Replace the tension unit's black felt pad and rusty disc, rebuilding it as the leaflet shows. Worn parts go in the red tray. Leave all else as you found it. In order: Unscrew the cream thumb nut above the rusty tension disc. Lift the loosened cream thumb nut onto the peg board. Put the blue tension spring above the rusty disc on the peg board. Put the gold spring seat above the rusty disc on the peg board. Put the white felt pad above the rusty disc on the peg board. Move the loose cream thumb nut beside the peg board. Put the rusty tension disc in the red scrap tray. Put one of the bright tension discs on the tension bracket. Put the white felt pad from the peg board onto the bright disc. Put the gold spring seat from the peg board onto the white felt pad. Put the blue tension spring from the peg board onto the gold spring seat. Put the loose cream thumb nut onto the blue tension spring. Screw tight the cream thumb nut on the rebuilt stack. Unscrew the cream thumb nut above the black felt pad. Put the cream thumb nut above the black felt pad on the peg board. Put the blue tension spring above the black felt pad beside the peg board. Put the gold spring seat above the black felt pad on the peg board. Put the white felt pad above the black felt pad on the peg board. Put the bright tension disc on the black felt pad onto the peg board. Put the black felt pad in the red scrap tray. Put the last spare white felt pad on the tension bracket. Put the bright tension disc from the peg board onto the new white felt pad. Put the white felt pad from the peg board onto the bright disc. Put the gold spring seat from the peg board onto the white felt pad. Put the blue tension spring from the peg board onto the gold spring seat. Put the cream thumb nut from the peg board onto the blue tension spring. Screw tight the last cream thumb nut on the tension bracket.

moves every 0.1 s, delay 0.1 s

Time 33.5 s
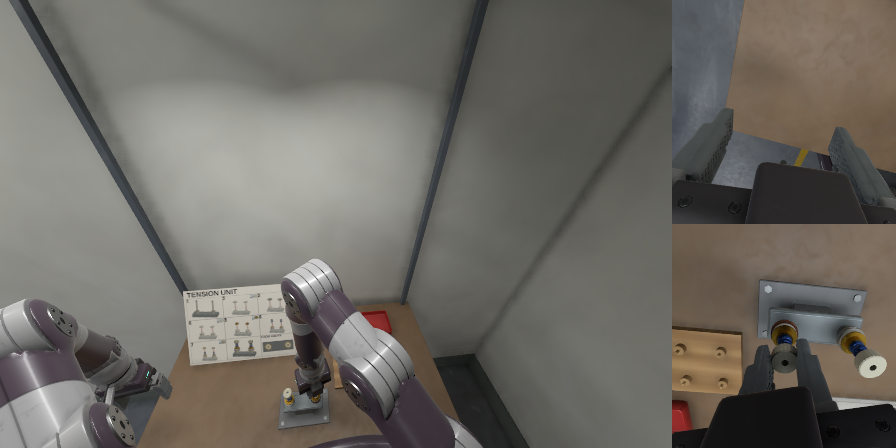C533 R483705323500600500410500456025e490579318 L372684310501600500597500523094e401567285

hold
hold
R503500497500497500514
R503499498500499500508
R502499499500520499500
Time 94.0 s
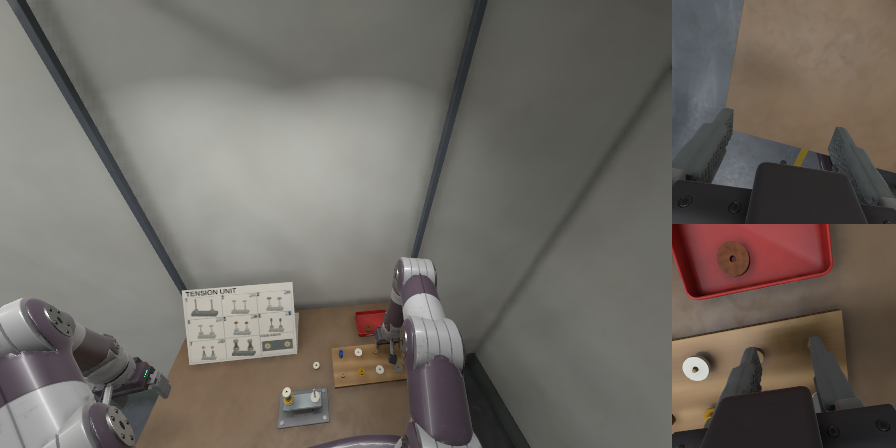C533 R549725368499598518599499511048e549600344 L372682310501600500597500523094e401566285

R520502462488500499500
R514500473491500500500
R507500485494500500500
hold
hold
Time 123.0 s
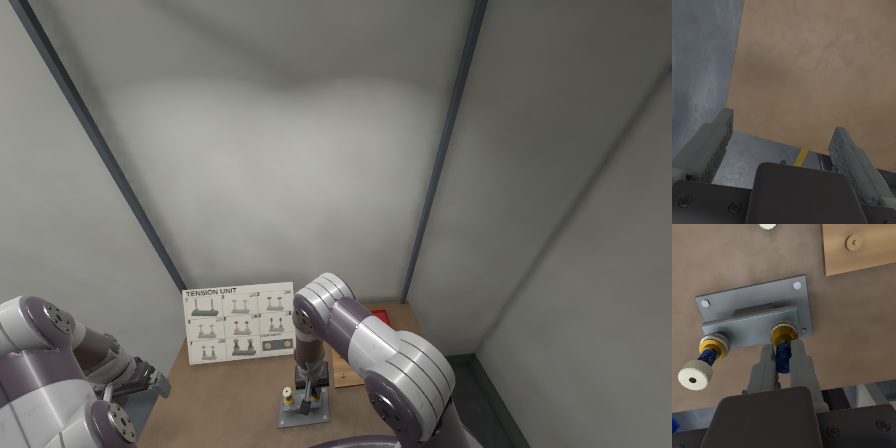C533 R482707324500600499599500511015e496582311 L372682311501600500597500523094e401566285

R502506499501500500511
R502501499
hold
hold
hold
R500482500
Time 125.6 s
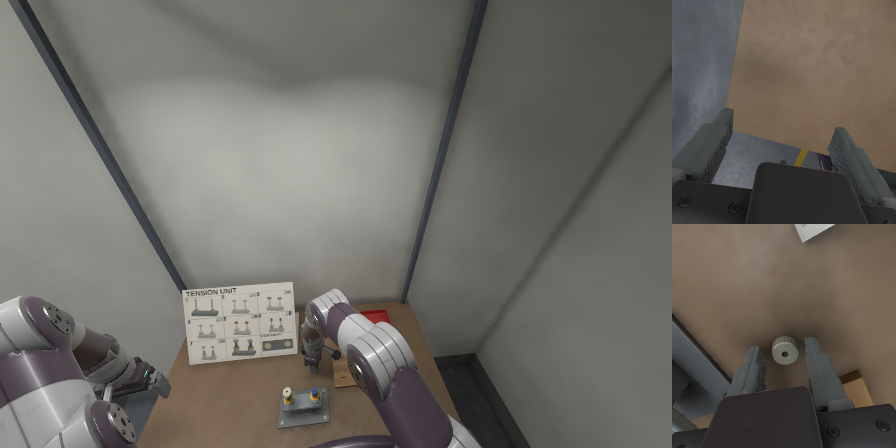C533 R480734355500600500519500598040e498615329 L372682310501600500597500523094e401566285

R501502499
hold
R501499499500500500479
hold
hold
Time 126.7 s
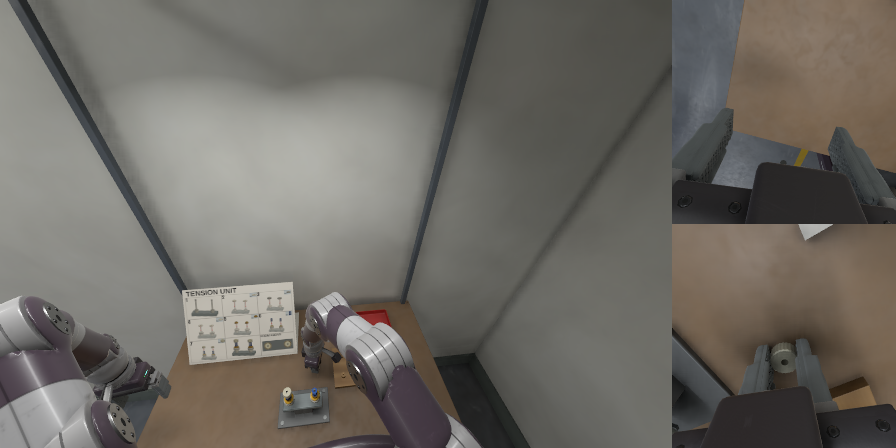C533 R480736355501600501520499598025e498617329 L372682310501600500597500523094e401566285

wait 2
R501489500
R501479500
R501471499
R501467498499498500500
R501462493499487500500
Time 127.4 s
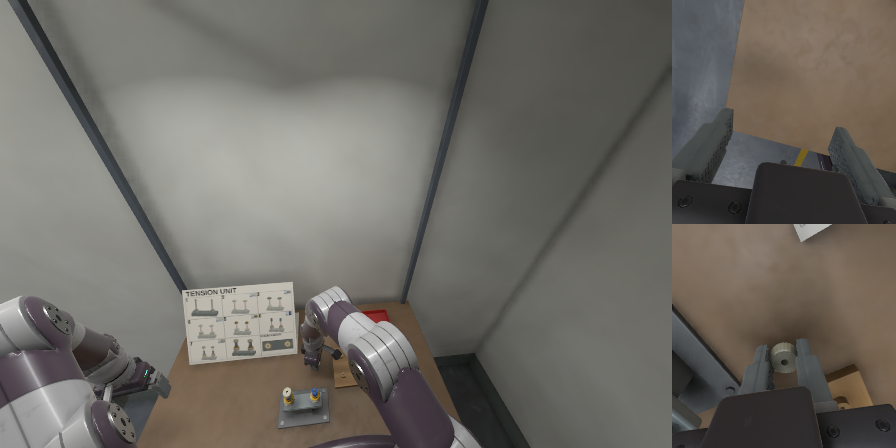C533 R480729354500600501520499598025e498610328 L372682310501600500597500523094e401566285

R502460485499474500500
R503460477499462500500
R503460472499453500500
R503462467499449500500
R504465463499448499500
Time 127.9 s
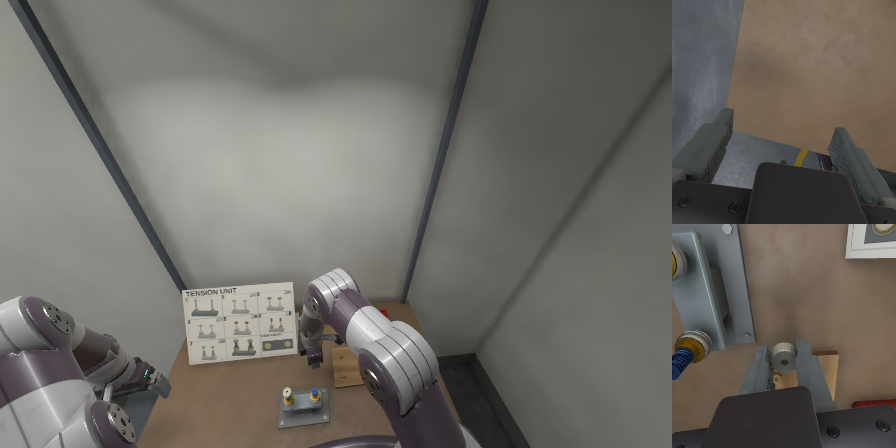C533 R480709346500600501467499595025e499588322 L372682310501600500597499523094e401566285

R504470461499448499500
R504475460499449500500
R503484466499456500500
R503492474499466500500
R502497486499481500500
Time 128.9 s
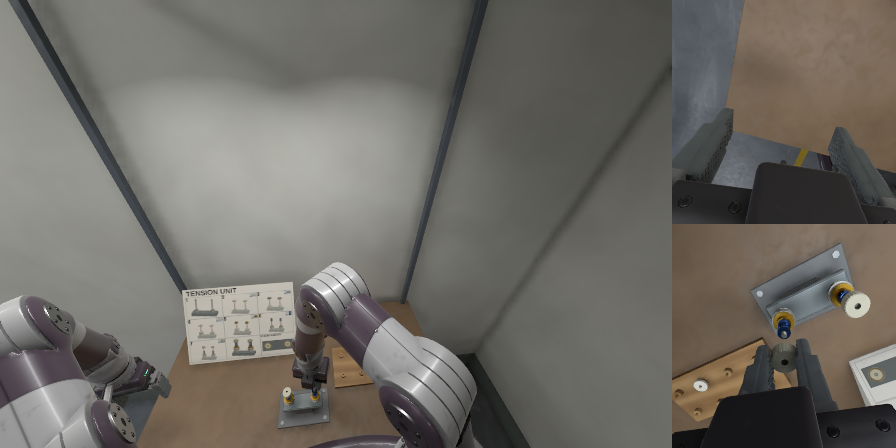C533 R482694324500600500401500516025e500571307 L372682310501600500597500523094e401566285

R501499499
hold
hold
hold
R502500499
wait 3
R502509499
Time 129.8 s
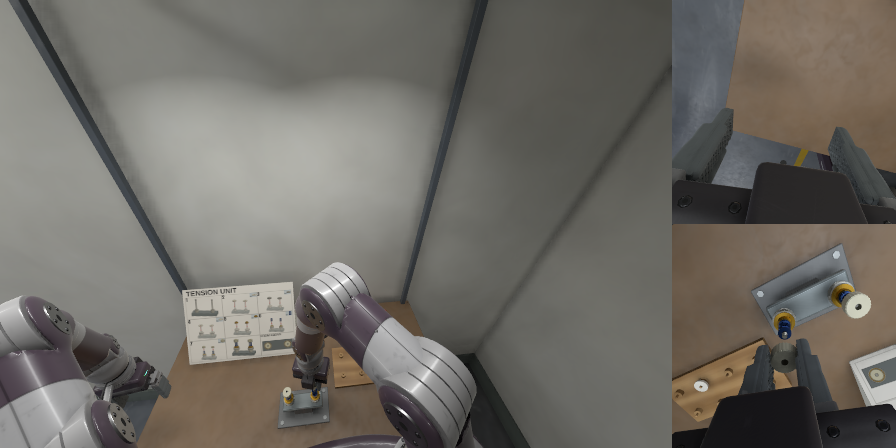C533 R482694324500600500401500516025e500571307 L372682311501600500597500523094e401566285

R502519499
R501520499
R501515499
R501511499
R501507499
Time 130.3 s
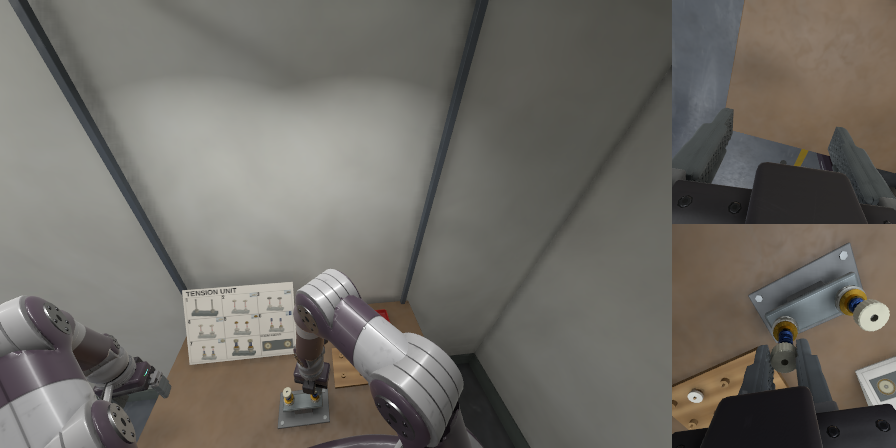C533 R483702323500600500401500516025e497578310 L372682310501600500597500523094e401566285

R502504499
hold
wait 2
R502500499
R502501499
hold
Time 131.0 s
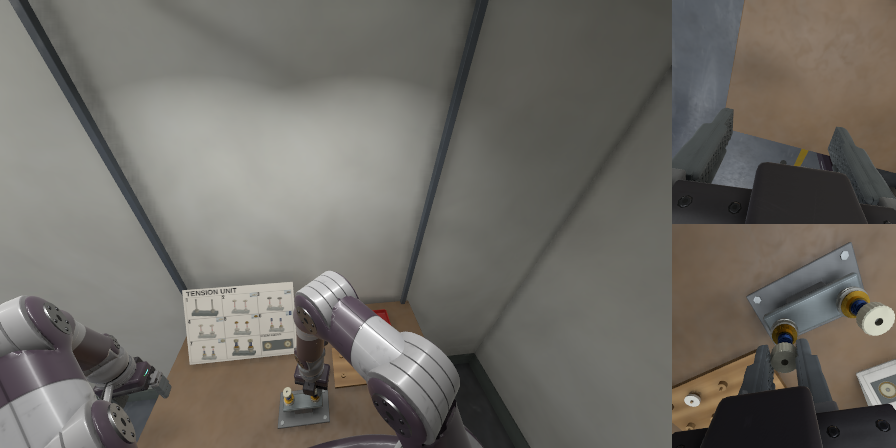C533 R482704324500600500401500516025e497580311 L372682311501600500597500523094e401566285

hold
hold
R502500499500521500500
R502500499500543500500
R502500499500552500500
R502499499500553499500
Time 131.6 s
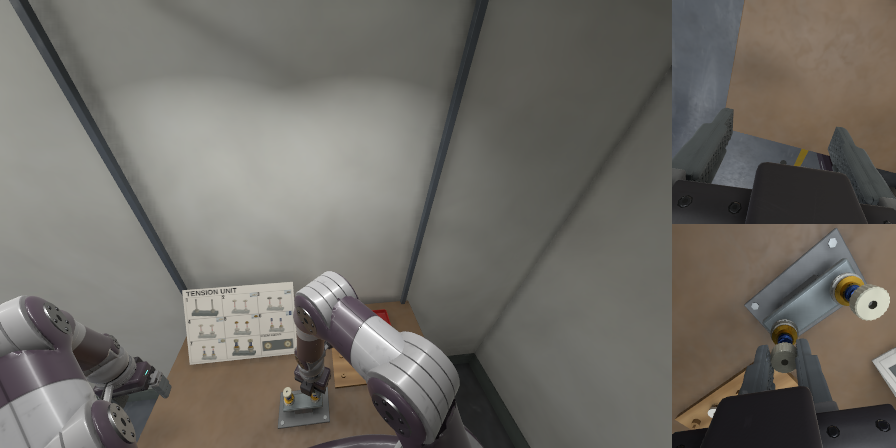C533 R482704324500600500411500545025e497580311 L372682311501600500597500523094e401566285

R502499499500553499500
R502500499500553500500
R502500499500553500500
R502499499500553500500
R502499499500553500500
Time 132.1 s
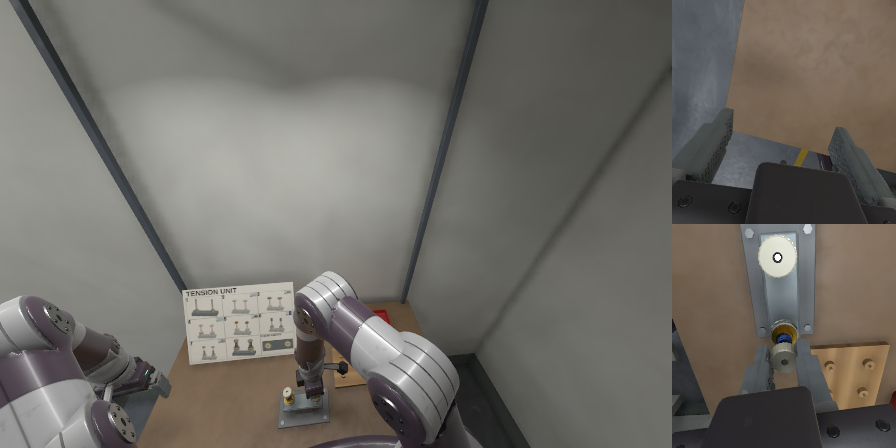C533 R482705324500600500487500599025e497580311 L372682310501600500597500523094e401566285

R502499499500553500500
R502500499500553499500
R502500498500553499500
R502499498500552500500
R503499498500553500500
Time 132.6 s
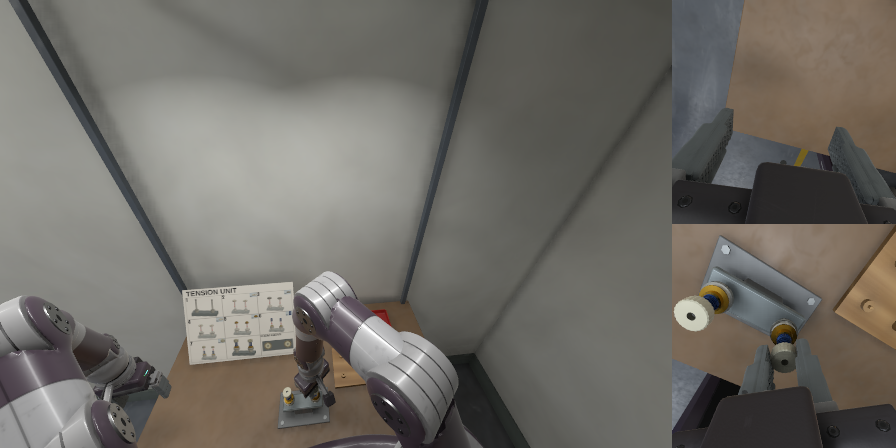C533 R482705324500600501574499567025e496580310 L372682310501600500597500523094e401566285

R502499498500553500500
R502500498500553500500
R502500498500553500500
R502499498500553500500
R502499498500552500500
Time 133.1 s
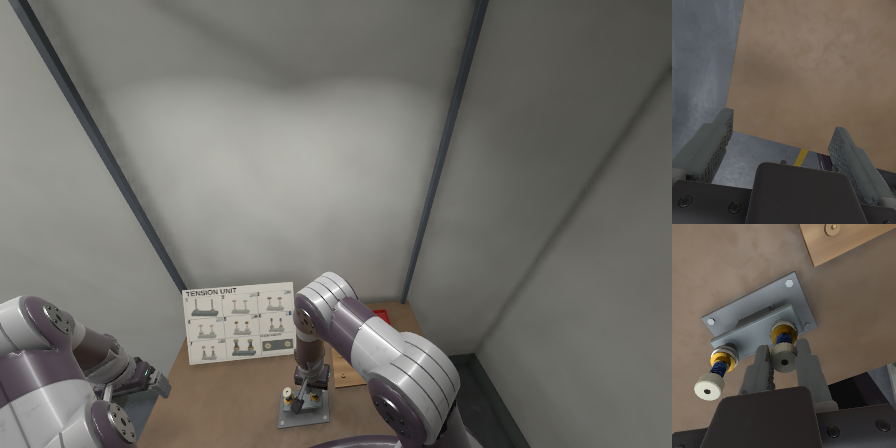C533 R482705324500600500597500476025e497580310 L372682310501600500597500523094e401566285

R502499498500552500500
R502499498500553500500
R502499498500549500500
R501498499500531500500
R501496499500512500500
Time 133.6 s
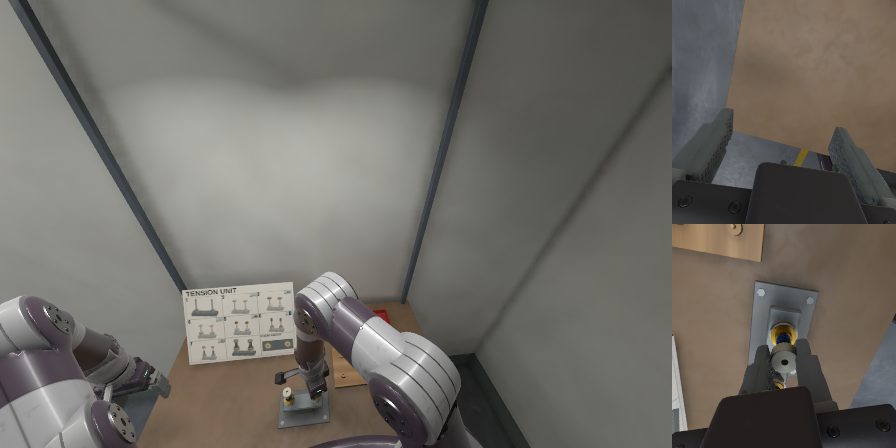C533 R482704323500600500537500407025e497580310 L372682310501600500597500523094e401566285

hold
hold
hold
R501501499
R501502499
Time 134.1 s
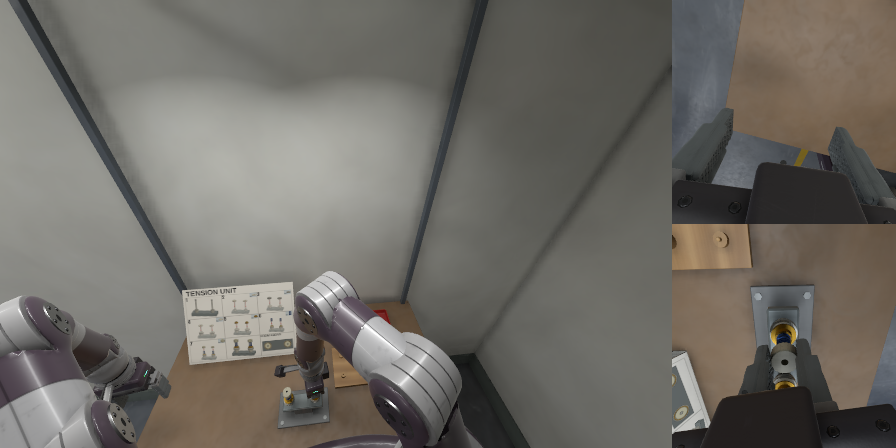C533 R482704323500600500527500404025e497580310 L372682310501600500597500523094e401566285

hold
hold
hold
R501500499500500500519
hold
hold
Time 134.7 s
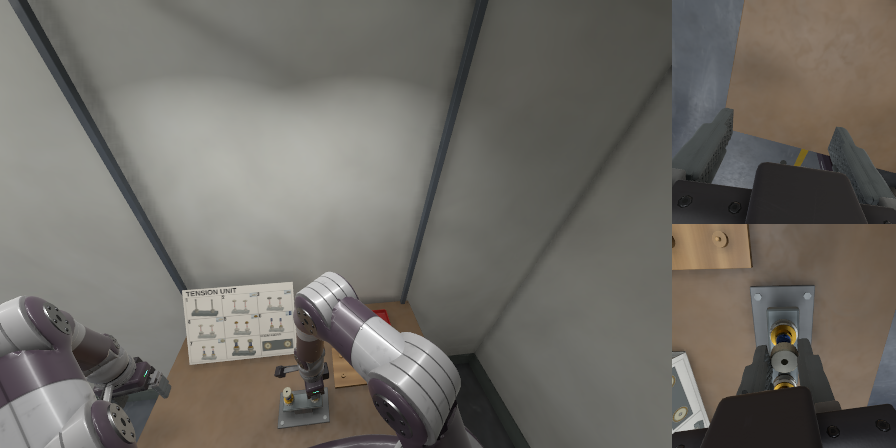C533 R482704323500600500527500404042e497580310 L372682310501600500597500523094e401566285

hold
R502499499498500502500
R502499500495500504500
R502499500492501506500
R501499499491501508500
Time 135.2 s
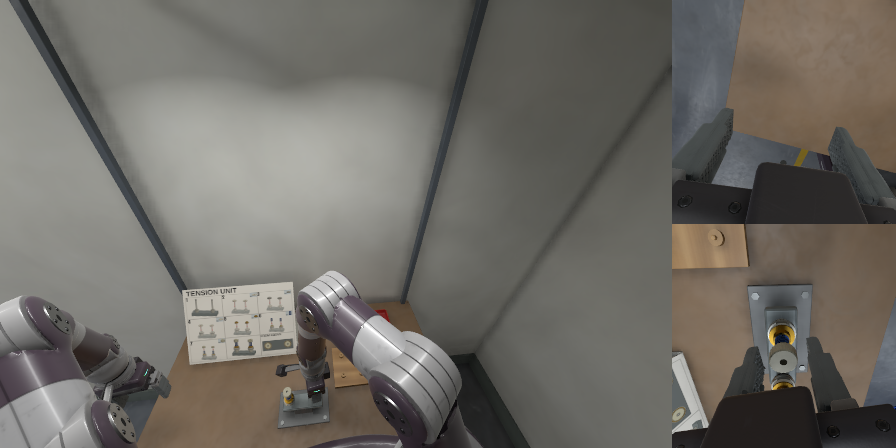C533 R483704324498600497527497404044e498581312 L372682311501600500597499523094e401566286

R501499499491501509500
R501498499492501509500
R500498499493502510500
R500499499494502511500
R501499499495502512500
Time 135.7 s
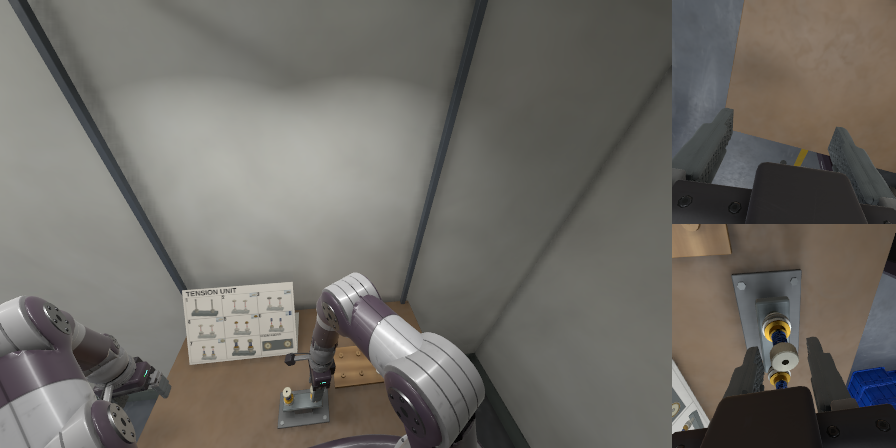C533 R482704323482597482526487404044e508584314 L372682310501600500597499523094e401566285

R502499499496502512500
R502498499497502513500
R501498499498502515500
R501499499499502516500
R501499499499502516500
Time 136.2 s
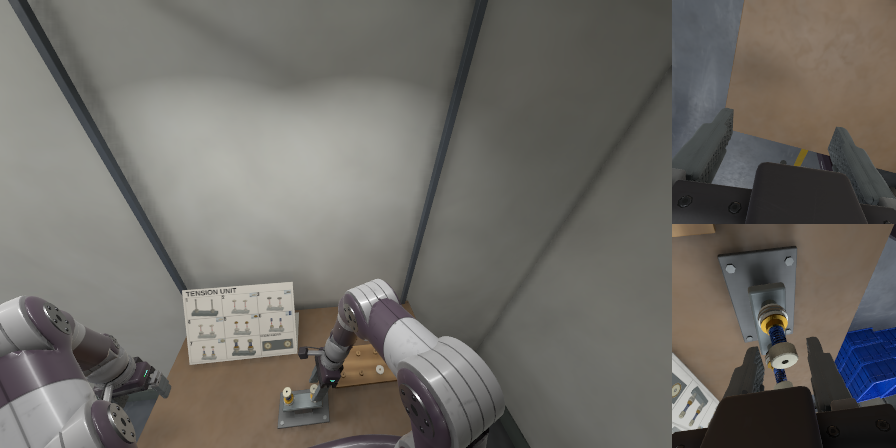C533 R482704323459588476526486405044e518589314 L372682310501600500597499523094e401566285

R501499500500501517500
R501499499501501518500
R501499499502501518500e517517509
R501498499502501519500e515516516
R502499499502501515500
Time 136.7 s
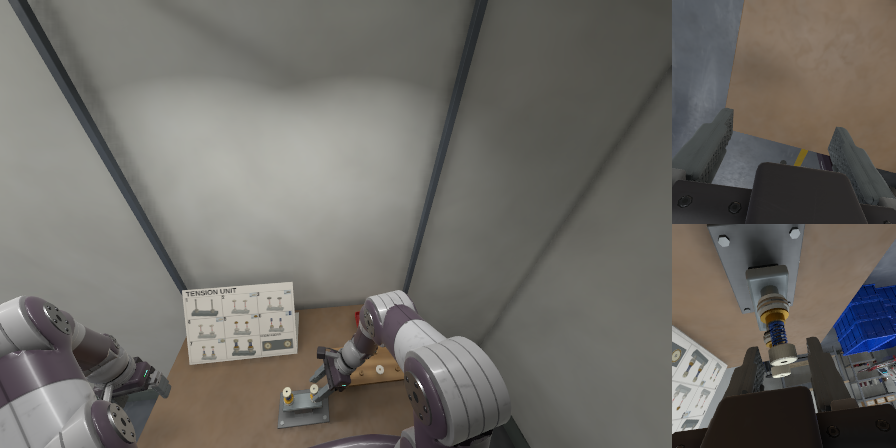C533 R482703324433571477527495404044e527597316 L372682311501600500597499523094e401566285

hold
R501499500500500502500
hold
hold
R499501499500500500496
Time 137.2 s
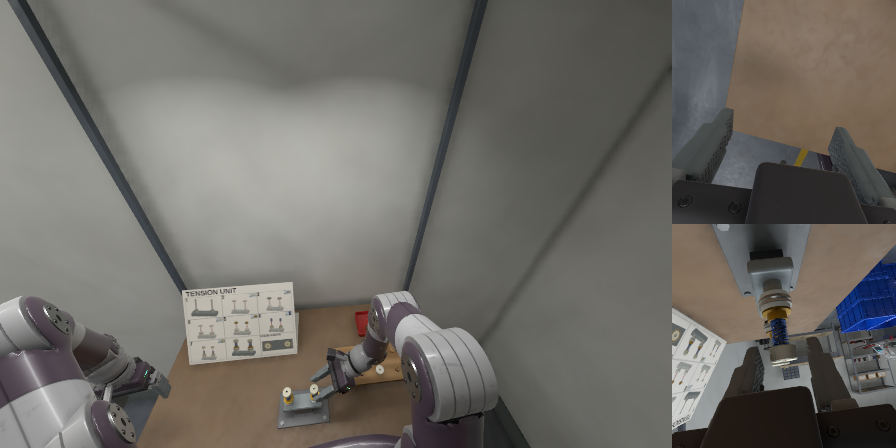C533 R482703324424562479527500404044e531601319 L372682310501600500597500523094e401566285

R497502499500500500475
R498502499
hold
hold
R500501499500500500493
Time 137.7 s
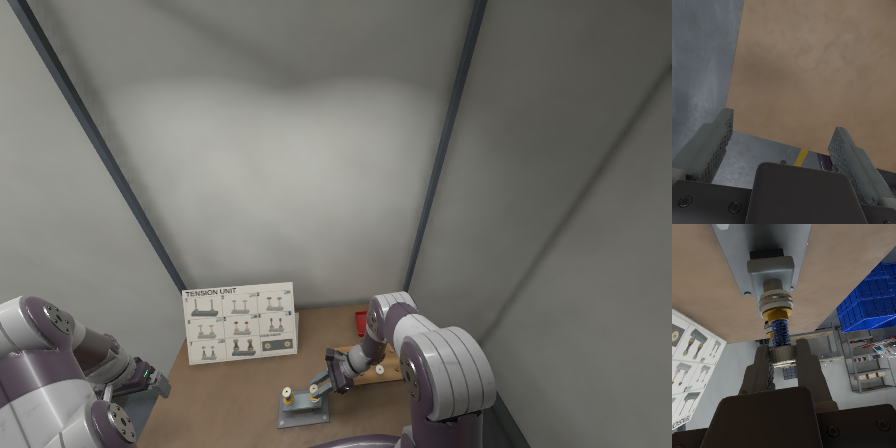C533 R481704324424561479527500404025e530602319 L372682310500600500597500523094e400566285

R500501499500500500504
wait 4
R500490499
R500481500501500498500
R501483505501499492500
R502490511501498486500
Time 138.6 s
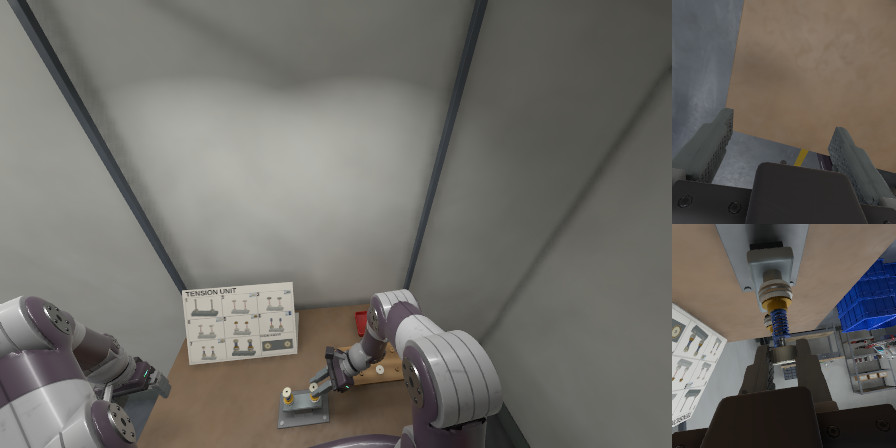C533 R481700324425562479527500404025e530598318 L372682310501600500597500523094e401566285

R503496518501498483500
R502500523502498482500
R501503524502499482500
R501504523502499483500
R501506522503498483500
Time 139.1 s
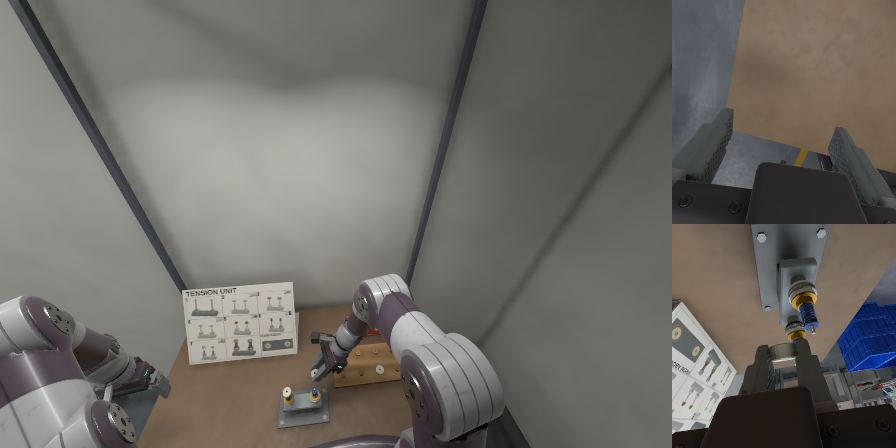C533 R482698334447582479529494404024e523588319 L372682310500600500597500523094e401566285

R501508522504498483500
R500510521504498484500
R500511520504498484500
R500513518504498484500
R500515517505498485500
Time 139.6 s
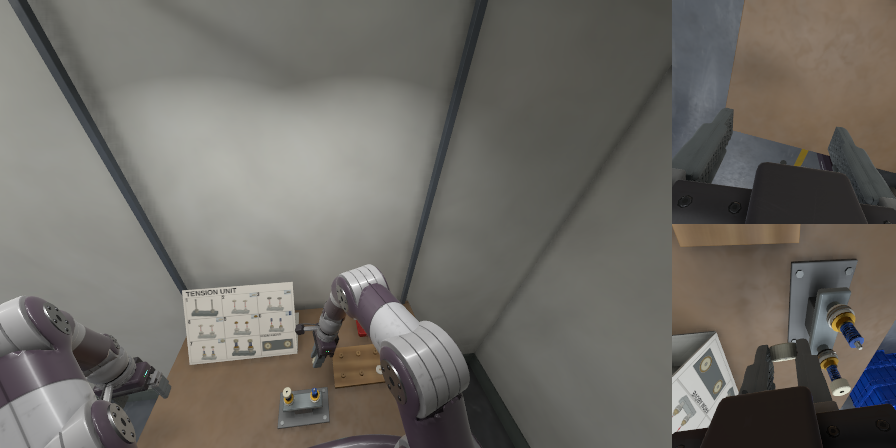C533 R481703345475595482530490405024e512589325 L372682310500600500597500523094e401566285

R501517515505497485500
R501518514505497485500
R501519512506498485500
R501520511507498485500
R501521509507497485500
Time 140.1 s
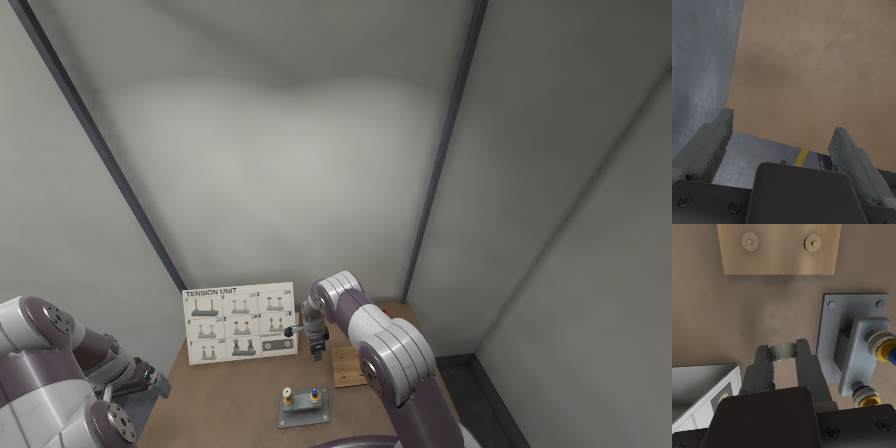C533 R481713354503599490531490405024e501598327 L372682310500600500597500523094e401566285

R502522507507497486500
R502522505508498486500
R502522504508498486500
R502522503508498486500
R503522502509498487500
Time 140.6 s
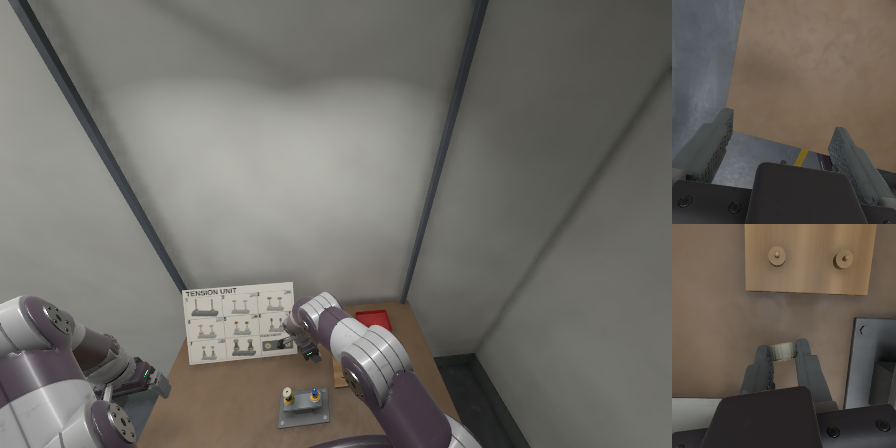C533 R481724358529596504532494406024e492614325 L372682310500600500597500523094e401566285

R503519500509498487500
R502515499509498487500
R502511498505499491500
R503507498502500497500
R503503499
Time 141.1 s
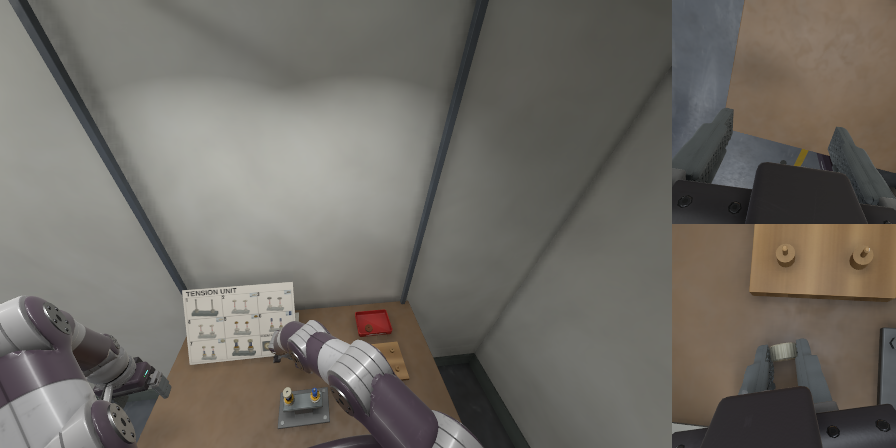C533 R481734359548586517534500406024e486632319 L372682310500600500597500523094e401566285

hold
hold
hold
R503501499
R503500499499500500518
hold
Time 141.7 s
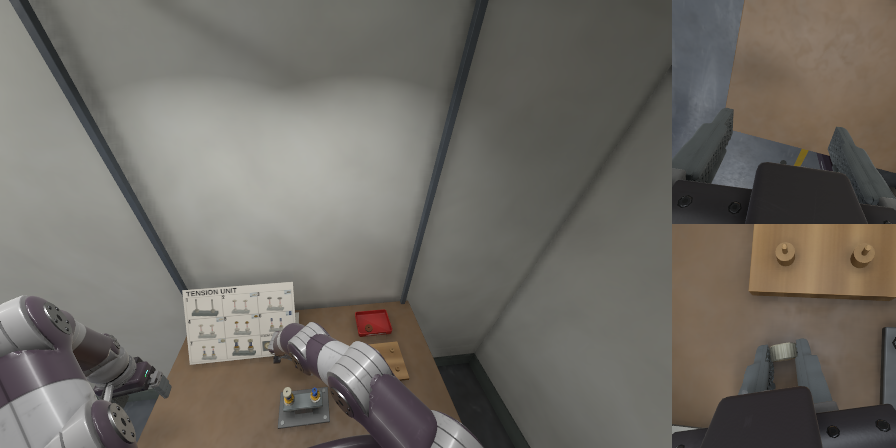C533 R481734360549586518534501406024e486632319 L372682311501600500597500523094e401566286

R502499498500500500500
hold
hold
R502499499
hold
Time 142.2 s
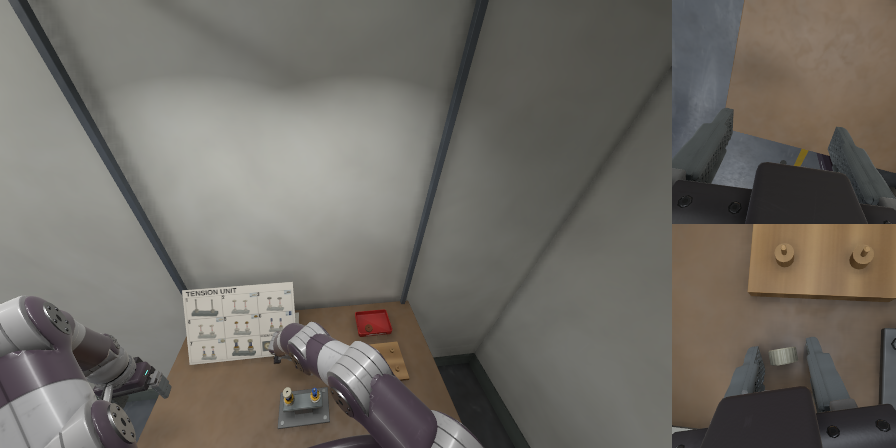C533 R481734359549586518534500406042e486632319 L372682310501600500597500523094e401566285

hold
hold
R501498499496500506500
R500496498492500512500
R500494499491501515500
R500495499491501516500
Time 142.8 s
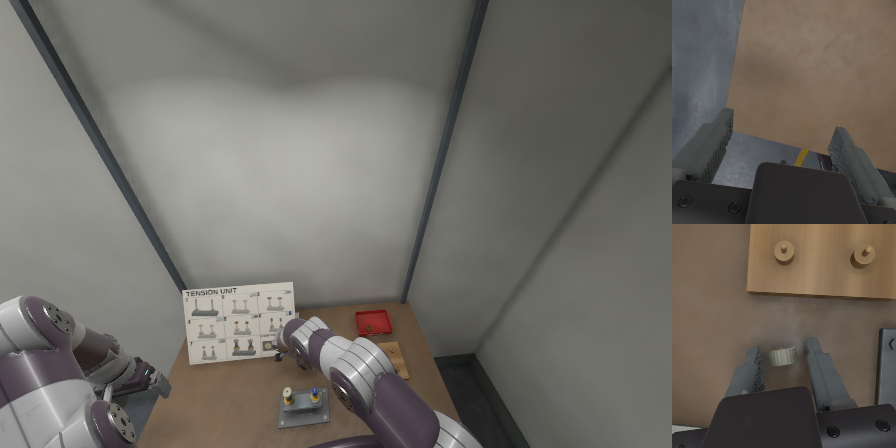C533 R481734359542590513534498406042e488628321 L372682310501600500597499523094e401566285

R500495499491501516500
R500495499492501516500
R501496499492502516500
R501497499492502516500
R501497500493502517500
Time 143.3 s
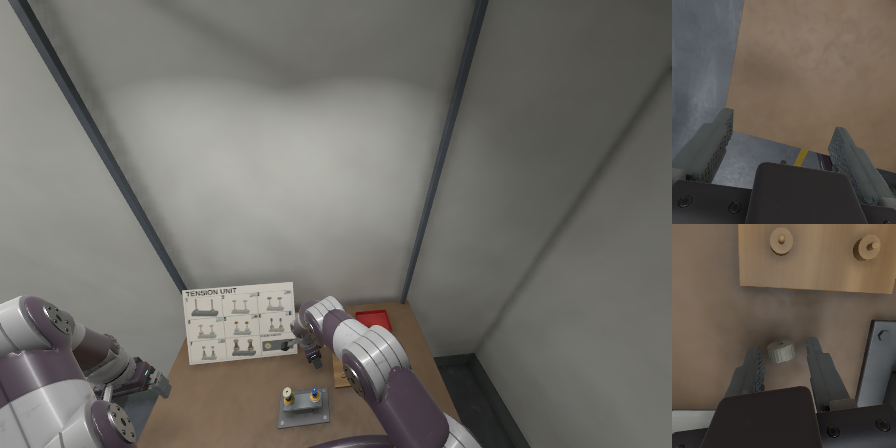C533 R481732359515599497534492406042e496618328 L372682310501600500597499523094e401566285

R501497500494502517500
R501498499495501518500
R501499499495501518500
R502500500495502518500
R502500500496502519500
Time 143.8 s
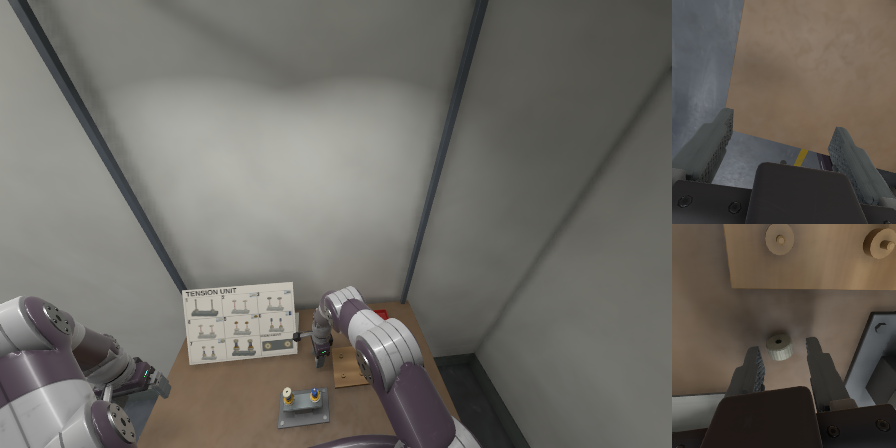C533 R481731359484598486534492406042e507616334 L372682310501600500597499523094e401566285

R501500500497501520500
R501500500497501520500
R501501500497501520500
R502502499498500518500
R502501499499500512500
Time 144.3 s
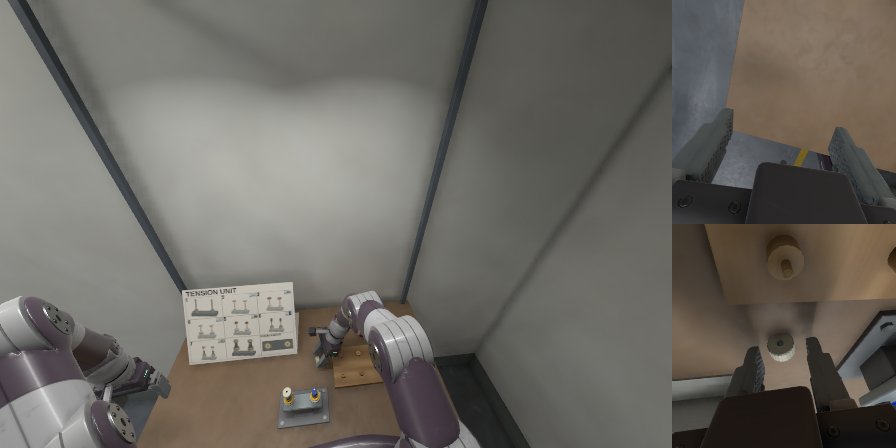C533 R481732359452586481534498406042e520623336 L372682310501600500597499523094e401566285

hold
hold
hold
R500499499
hold
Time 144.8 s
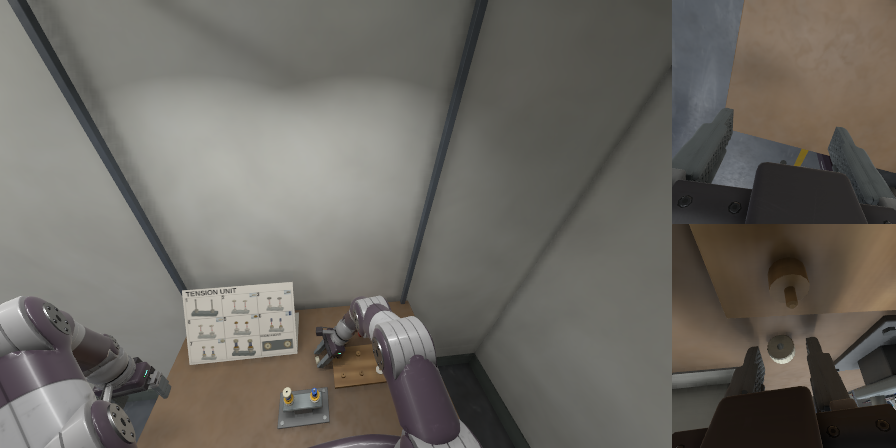C533 R481732359444580480534500406042e524627336 L372682310501600500597500523094e401566285

R500499499
hold
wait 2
R499504499
R497508499500500500477
R497506499
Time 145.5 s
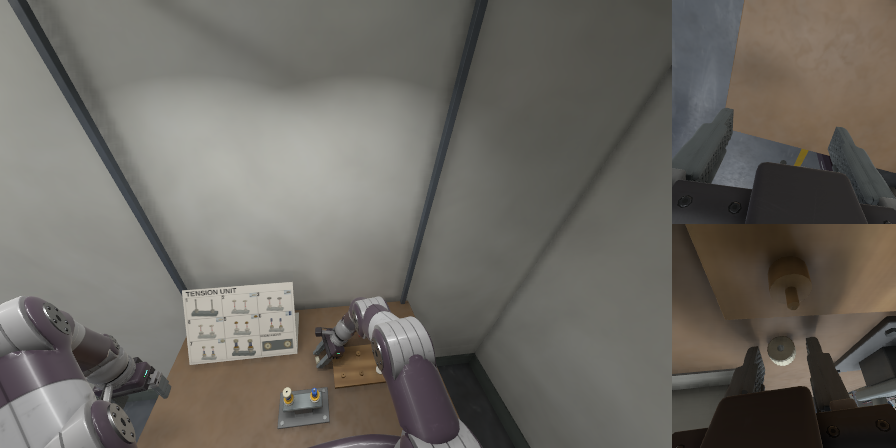C533 R480734359444580480534500406042e523628336 L372682310501600500597500523094e401566285

hold
hold
hold
R501499500500500500494
hold
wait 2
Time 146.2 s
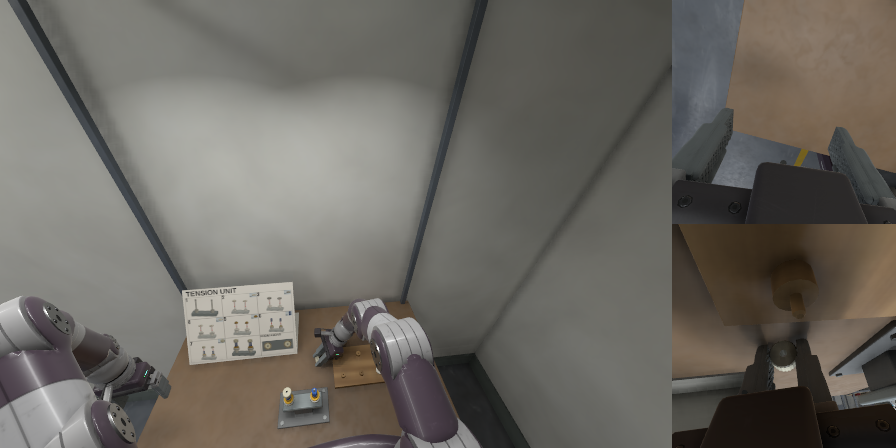C533 R480735359444580480534500406024e523630336 L372682310501600500597500523094e401566285

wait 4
R502496500501500493500
R502493500502500485500
R501493499502499481500
R501494499503499480500
R502496499503499480500
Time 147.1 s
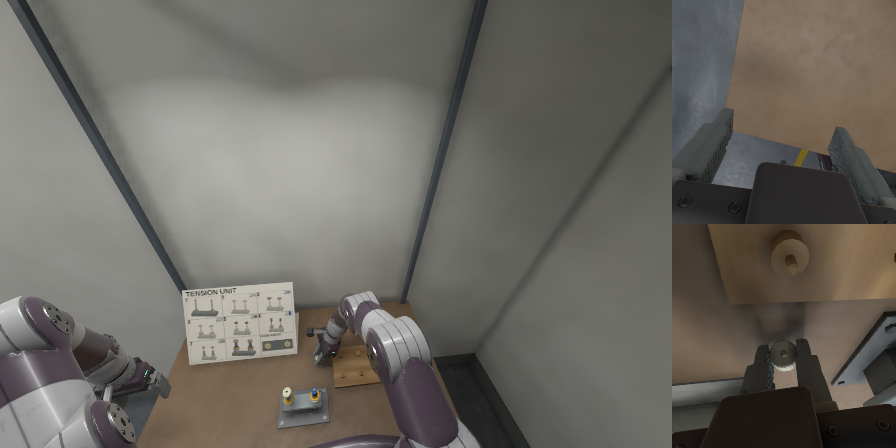C533 R480732359461590482534495406024e517623336 L372682310500600500597500523094e401566285

R502497499503498481500
R502498499504498482500
R502498499505498482500
R501499500506498482500
R501500499507498483500
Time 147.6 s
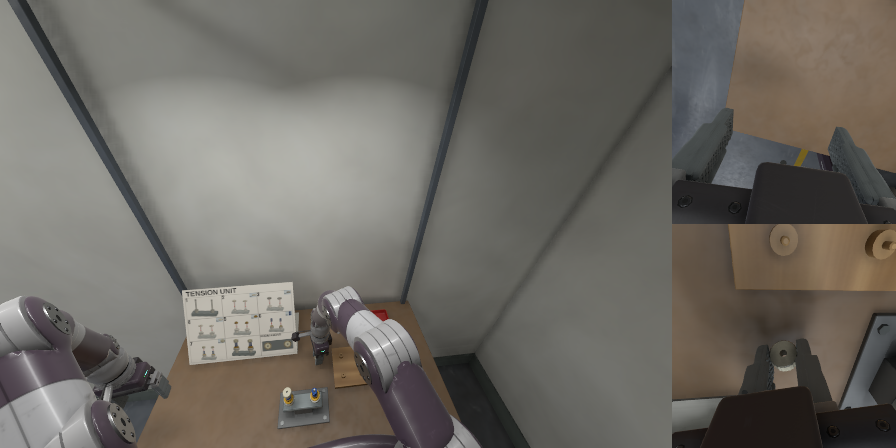C533 R481732359494599488534491406024e505617333 L372682310500600500597500523094e401566285

R502501499508498483500
R502501500509499484500
R502502500509499484500
R501502500510499484500
R502503500510499485500
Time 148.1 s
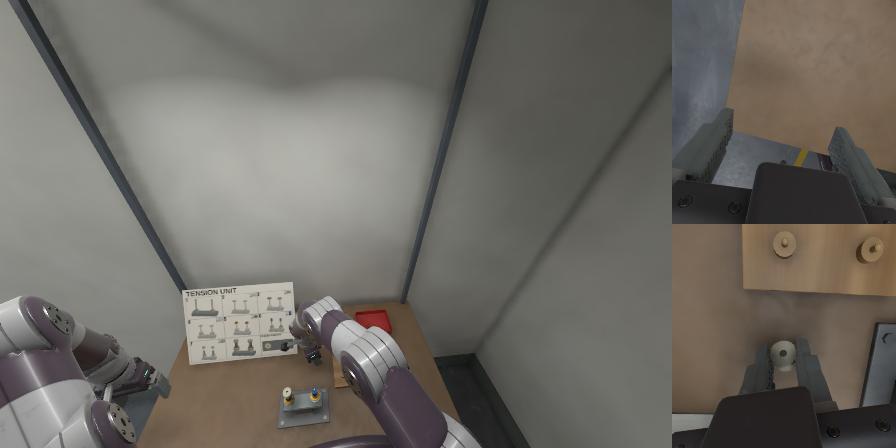C533 R481733360523597503534495406024e494619328 L372682310500600500597500523094e401566285

R502503500510499486500
R502504499507499491500
R501504499
hold
hold
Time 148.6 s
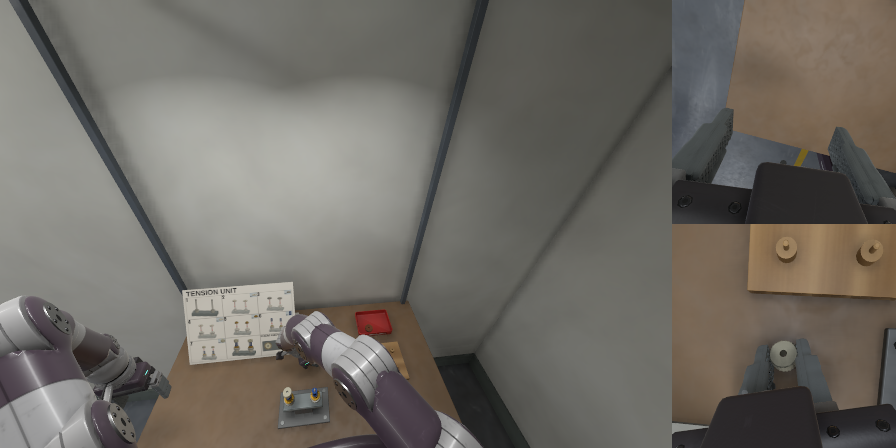C533 R481735360538591514534500406024e488626322 L372682310501600500597500523094e401566285

hold
hold
R501499499500500500520
hold
hold
hold
